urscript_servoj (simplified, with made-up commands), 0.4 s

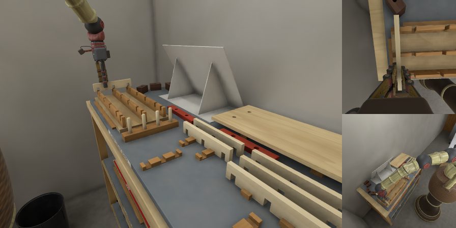R joints -69 62 20 44 0 54 52, 321 738 106, 0 0 -100, 29 -96 0, 11. Torso joints 411. Base. Camera 432 -278 321, 21 90 -38, 97 -24 -3
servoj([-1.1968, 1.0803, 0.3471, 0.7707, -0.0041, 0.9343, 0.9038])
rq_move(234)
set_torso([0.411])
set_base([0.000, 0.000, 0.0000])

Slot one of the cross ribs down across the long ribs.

servoj([-1.1971, 1.1232, 0.3471, 0.7485, -0.0051, 0.9128, 0.9049])
rq_move(255)
